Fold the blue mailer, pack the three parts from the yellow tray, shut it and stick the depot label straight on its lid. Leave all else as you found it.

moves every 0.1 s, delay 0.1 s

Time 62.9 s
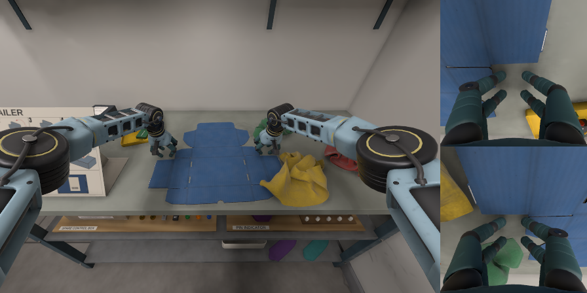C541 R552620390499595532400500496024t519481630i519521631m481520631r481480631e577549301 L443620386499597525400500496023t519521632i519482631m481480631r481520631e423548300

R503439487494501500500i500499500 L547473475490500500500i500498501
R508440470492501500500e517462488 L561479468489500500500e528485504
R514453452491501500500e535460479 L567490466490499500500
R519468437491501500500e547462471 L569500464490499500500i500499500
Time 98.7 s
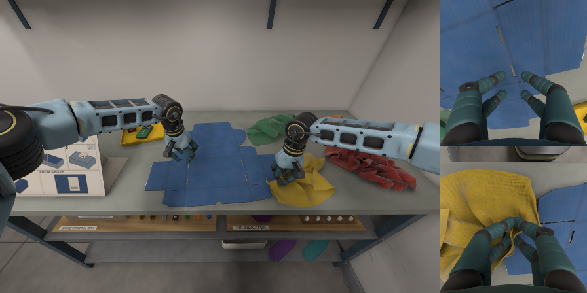C541 R558618347500600500400500498000t519496632i519506633m481505633r481489631e603541288 L475609367508598519403503524023t519520631i519480631m481480632r481520631e424537298

L579496502508510496500
R500499498 L579498502508510497500
R501499494 L579501502509510497500
R503499489 L579503502509510497500
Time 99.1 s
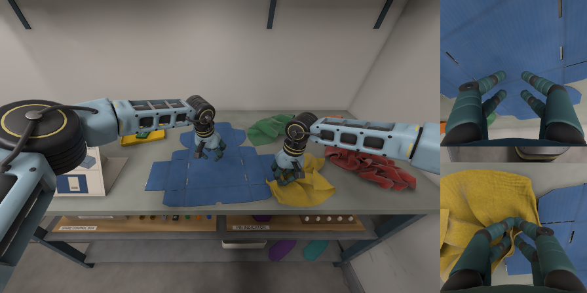C541 R558618346500600500400500499000t519496632i519506633m481505633r481489631e604541288 L501608368513596526406503535024t518520631i519480631m481480632r481520631e440539302

R504499485 L578506502510511496500
R504499483 L575508502510512496500
R504499483e508496492 L565511501510512496500
R504499484 L551513501510512496500
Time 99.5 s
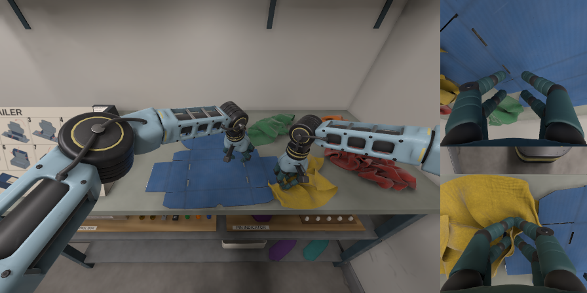C541 R559618341500600501400500499000t519496632i519506633m481505633r481489631e607541284 L526611370520592533412502548024t518520631i519480631m481480632r481520631e458546301

R502499488 L534514501510510496500
L519515500509509497500
L509516500506506498500
L503517500
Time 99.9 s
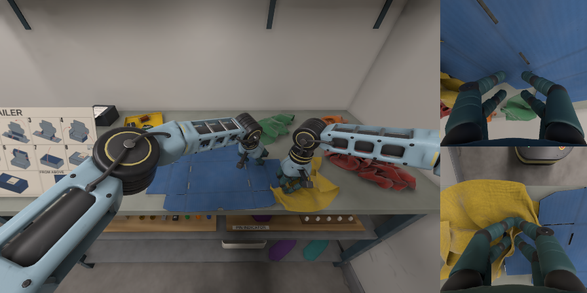C541 R560618339500600500400500498000t519496632i519506633m481505633r481489631e608540283 L536616370527588539418500557024t518520631i519480631m481480632r481520631e464550300

L500517499
R499499498 L499515499
R497500490
R495501482
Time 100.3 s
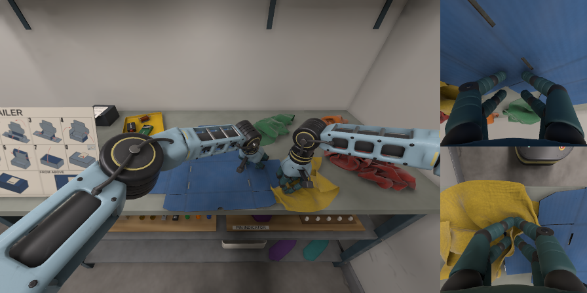C540 R560618338500600500400500499000t519496632i519506633m481505633r481489631e609540283 L537620371528587540418500557023t518520631i519481630m481480632r481520631e464553301

R494502476 L498507499
R494502475m500479488
R495502475 Lt501500501i500498502
R498502476
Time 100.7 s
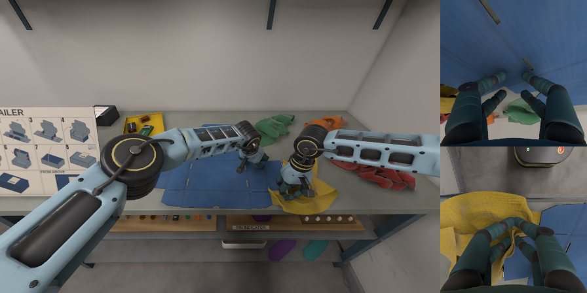C540 R558618331500600501400500498000t519496632i519506633m481506633r481490631e612540280 L537620370528588539418501558021t518518630i519481630m481480632r481520631e465553301

R500502477 Li500498502
R502501478 Li500499502
R504501480 Lt501505501
R505500481 Li500501502
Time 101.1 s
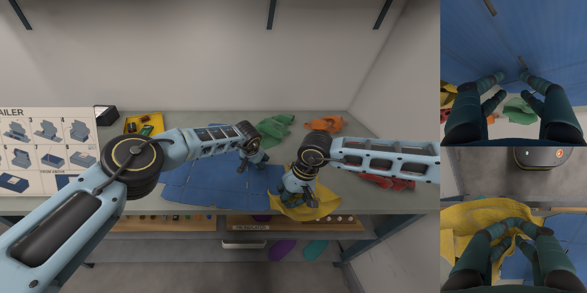C540 R558619325499600501400499498000t519496632i519506633m481507634r481491631e615541277 L537620370529588538418501558021t519515630i519478631m481480632r481520631e465553301

R504500487 Lt501508502
Li500504501
Lt500506501i500507500
Li500509500
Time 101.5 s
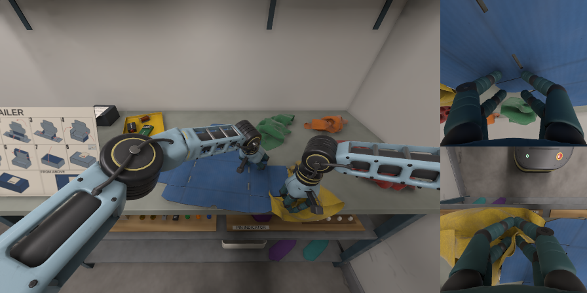C540 R559619322499600501400499498000t519496632i519506633m481507634r481491631e616541275 L537619370529588538418502558031t519520631i519474632m481480632r481520631e465553301

Li500510499
Li500511499
Lt500504501i500512499
Li500513498
Lt500503501i500514498
Li500515498
Li500516497
Lt499502501i500516497
Li500516497
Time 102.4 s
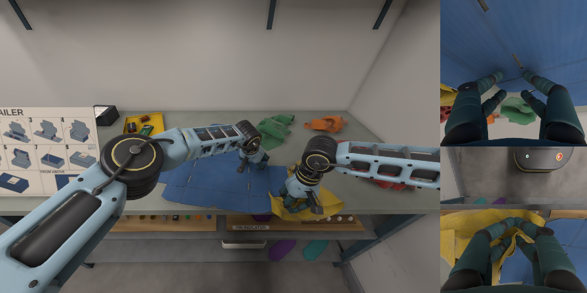C540 R559619322499600501400499498000t519496632i519506633m481508634r481491631e616541275 L537619370529588538418502557025t519521631i519480631m481480632r481520631e465553301

Lt499502501
Lt500502502
Li500507498
Li500503499
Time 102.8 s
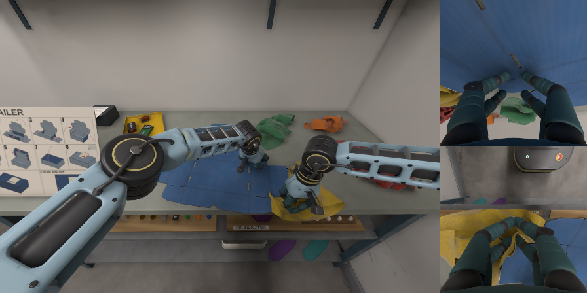C540 R559619322499600501400499498000t519496632i519506633m481507634r481491631e616541275 L537620370528588539418500557013t518519631i519489630m481480632r481520631e465553301

Li500499500
Lt501505502i500496501
Li500494501
Lt501506502i500493502
Lt501507502i500491502
Lt501508502i500490502
Li500489502
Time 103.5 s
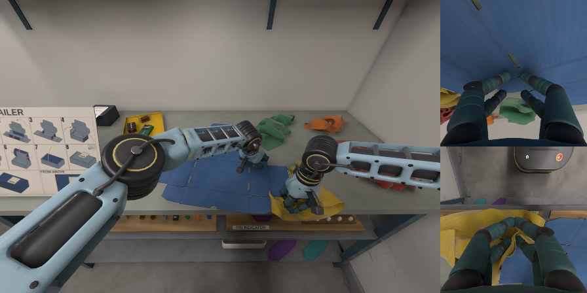C540 R559619322499600501400499498000t519496632i519506633m481507634r481491631e616541275 L537620371527588540418499557014t518517631i519488629m481480632r481520631e465553301

Lt501509502i500488503
Li500488503
Lt501510502i500488503
Li500487503
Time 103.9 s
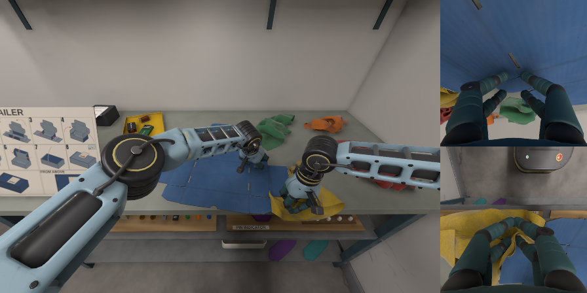C540 R559619322499600501400499498000t519496632i519506633m481507634r481491631e616541275 L537620371527588540418500558017t518518631i519485629m481480632r481520631e465553301

Li500487503
Lt501510502i500486504
Li500486504
Lt501510502
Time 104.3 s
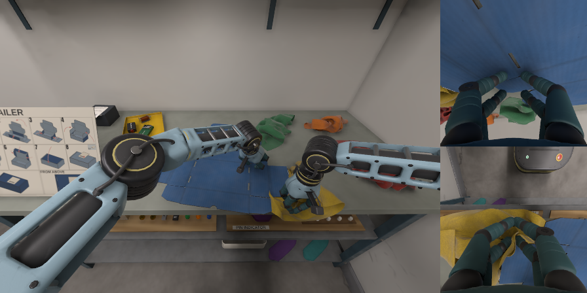C540 R559619322499600501400499498000t519496632i519506633m481507634r481491631e616541275 L537620371527588539418500558021t519519631i519482630m481480632r481520631e465553301

Li500486504
Lt501509502
hold
Lt501508502
Lt501507502i500486503
hold
Lt500506502
Li500486503
Lt500506502
Lt500505502
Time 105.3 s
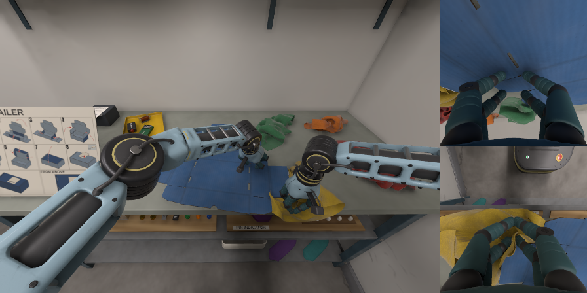C540 R559619322500600501400500498000t519496632i519506633m481507634r481491631e616541275 L537619371527588539418500557025t519521632i519480631m481480632r481520631e465553301

hold
Li500486503
hold
hold
Lt500505501
hold
hold
hold
Lt500504501i500487503
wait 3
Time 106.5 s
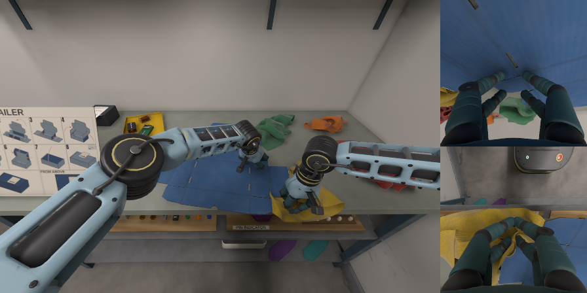C540 R559619322500600501400500498000t519496632i519506633m481507634r481491631e616541275 L537619371528588539418500557026t519521632i519479631m481480632r481520631e465553301

hold
Li500488503
Lt500503501
hold
Lt500503500
Li500489502
hold
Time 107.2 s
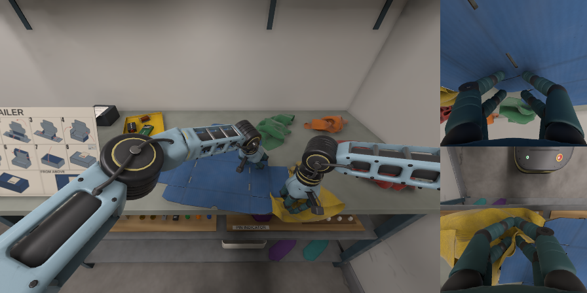C540 R560619322500600501400500499000t519496632i519506633m481507634r481491631e616541275 L536619371528588539418501558027t518522631i519479631m481480632r481520631e465553301

hold
R493500502 Lt500501501i500490503
R486500504
R479500502 L500503500i500491503
R476500498 L500499500t501500500
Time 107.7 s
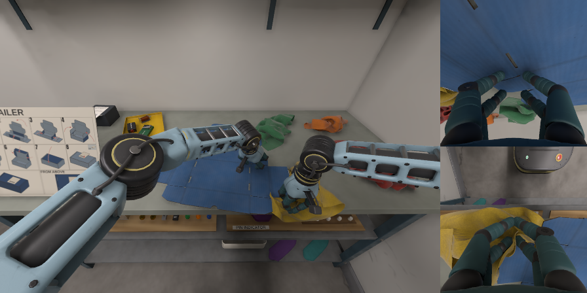C540 R557619323500600500400500499000t519496632i519506633m481507634r481490631e614541278 L536619371528588539418500558027t518522632i519479631m481480632r481520631e464553301

R474501494e485494515 L500494500t501500500
R474501493 L501489501502500499500t501499499i500492502
R477500494 L505489506506500496500t500499500i500495501
R481500495 L510491513511500493500i500505498
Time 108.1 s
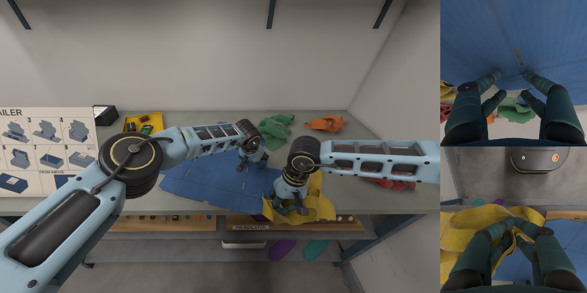C541 R549619320500600500400500499000t519496632i519506633m481507633r481490631e609539282 L537618371528587540418500558034t519521631i519471634m481480632r481520631e464551300

R488500496 L514495518514500490500t499499500i500508498
L516499519515500489500i500508498
L512505513511500492500
L506511506i500503499
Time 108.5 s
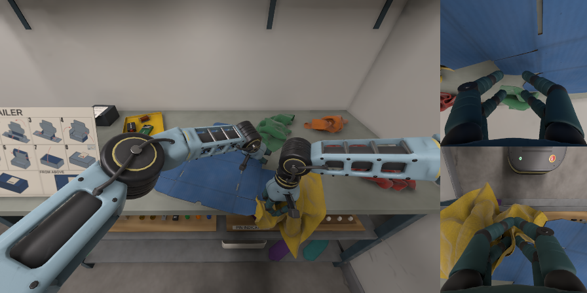C541 R545619320500600500400500499000t519496632i519506633m481507633r481490631e607539283 L542616377537577552418500558027t518521631i519478632m481480632r481520631e465553300

R499500499 L501513501
R499500498 L499513499501500499500
R498500494
R497501489 L498508499
